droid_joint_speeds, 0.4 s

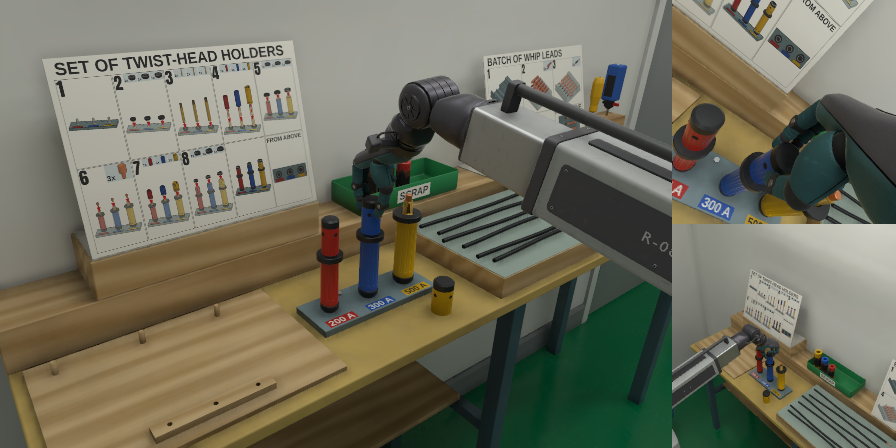R joints 8 100 94 -4 -63 6, 720 -83 194, 0 0 -100, 98 -22 0, 25, tips 15 27 122, 24 66 123, 5 67 123, -8 30 75, -17 31 66. Torso joints 594. Base. Camera 146 581 572, 64 -64 -43, -71 -71 1

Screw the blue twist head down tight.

[-0.22, -0.01, 0.037, -0.81, -0.35, 1.46, 0.90, 0.003, 0.009, -0.007, -0.002, -0.005, -0.003, 0.001, -0.006, -0.003, 0.001, -0.003, -0.011, 0.001, -0.003, -0.011, 0.000, 0.000, 0.000, 0.000]
